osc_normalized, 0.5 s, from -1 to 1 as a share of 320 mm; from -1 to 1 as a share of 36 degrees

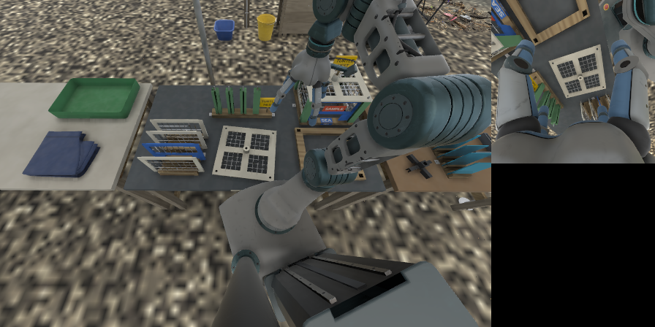R 345 -176 1130, 0 0 -100, 0 100 0, 160, tips 0 -93 158, 93 0 158, 0 93 158, -93 0 158. Base. Camera 0 141 1534, 41 -15 -90, -34 -94 0

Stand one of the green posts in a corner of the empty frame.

[0.001, 0.003, 0.001, 0.000, 0.000, 0.000, -1.00, 0.000, 0.000, 0.000, 0.000, 0.000, 0.000, 0.000, 0.000, 0.000, 0.000, 0.000, 0.000, 0.016, 0.000, -0.037]
